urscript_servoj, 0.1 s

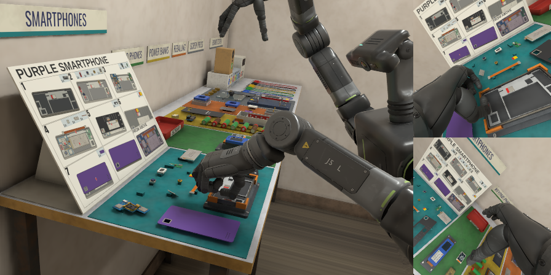R joints 160 23 -85 65 -82 105 -136, 529 -130 341, 0 0 -100, 100 0 0, 96, tips 15 -12 123, 21 106 124, 4 106 125, -13 107 122, -28 104 102. L joints 124 65 -89 114 80 -61 45, 575 222 28, 10 -19 -98, -97 20 -14, 9, tips 18 -30 106, 18 -64 107, 6 -43 74, -10 -41 66, -21 -39 60. Torso joints 95. Base. Camera 601 900 386, 0 -95 -32, -100 -3 9
servoj([2.7893, 0.4047, -1.4896, 1.1431, -1.4300, 1.8294, -2.3747]) # right
rq_move(0) # right
set_thumb([0.015, -0.012, 0.123]) # right
set_index([0.021, 0.106, 0.124]) # right
set_middle([0.004, 0.106, 0.125]) # right
set_ring([-0.013, 0.107, 0.122]) # right
set_little([-0.028, 0.104, 0.102]) # right
servoj([2.1713, 1.1285, -1.5546, 1.9899, 1.3909, -1.0602, 0.7898]) # left
rq_move(230) # left
set_thumb([0.018, -0.030, 0.106]) # left
set_index([0.018, -0.064, 0.107]) # left
set_middle([0.006, -0.043, 0.074]) # left
set_ring([-0.010, -0.041, 0.066]) # left
set_little([-0.021, -0.039, 0.060]) # left
set_torso([0.095])
set_base([0.000, 0.000, 0.0000])

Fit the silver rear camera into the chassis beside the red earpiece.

servoj([2.1886, 1.0633, -1.5446, 1.9194, 1.4103, -1.1022, 0.7926]) # left
set_thumb([0.018, -0.029, 0.107]) # left
set_index([0.017, -0.064, 0.107]) # left
set_middle([0.006, -0.044, 0.074]) # left
set_ring([-0.010, -0.040, 0.065]) # left
set_base([0.000, 0.000, 0.0001])
